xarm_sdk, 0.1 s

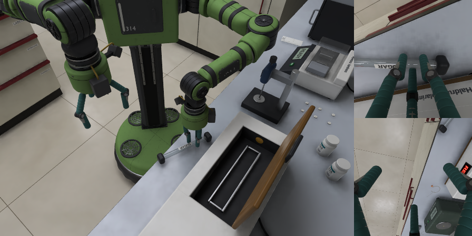R 554 -108 268, 0 0 -100, 0 100 0, 102. L 506 141 25, 9 4 -99, -78 63 -5, 24. Camera 974 23 720, -63 8 -77, 13 99 0
right.set_servo_cartesian([553.7, -107.8, 268.1, -180.0, 0.0, -180.0])
right.set_gripper_position(850)
left.set_servo_cartesian([506.4, 141.0, 25.2, -177.1, 5.0, -128.8])
left.set_gripper_position(201)

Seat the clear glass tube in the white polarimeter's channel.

right.set_servo_cartesian([553.8, -108.1, 268.1, -180.0, 0.0, -180.0])
left.set_servo_cartesian([506.4, 141.0, 40.7, -177.1, 5.0, -128.8])
left.set_gripper_position(99)
